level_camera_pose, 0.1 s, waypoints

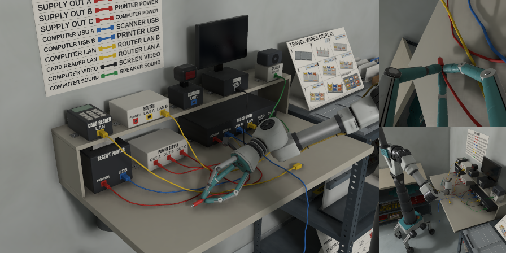R 41 744 1108, -71 44 -55, 35 90 27, 2, tips 0 -9 200, 6 3 200, -6 3 200. Base. Camera 1621, 0 42 91, 100 1 0
R510686527429544445535590527002t500500500i500500500m500500500 B500500500

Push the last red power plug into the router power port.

R511682528429545445536589527000t500502500i493497497m506496497
